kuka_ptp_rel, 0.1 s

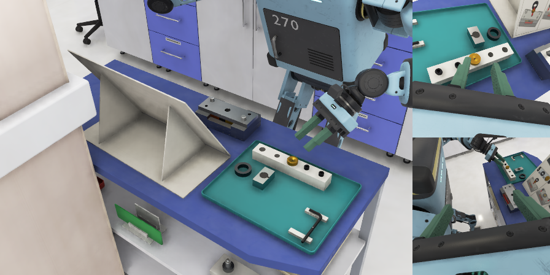R joints 54 60 21 136 -44 86 -12, 261 -233 350, 8 88 -46, 100 -8 3, 110. L joints 68 77 -62 137 -137 43 42, 456 237 86, 67 -42 -61, -52 -85 1, 38. Torso joints 456. Base. Camera 1270 663 839, -57 -53 -63, -65 76 -6

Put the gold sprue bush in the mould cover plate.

R: PTP_REL {A1 0.02, A2 0.02, A3 0.05, A4 0.08, A5 0.05, A6 -0.04, A7 0.08}
L: PTP_REL {A1 -0.28, A2 0.14, A3 -0.15, A4 -0.12, A5 -0.41, A6 -0.42, A7 0.13}
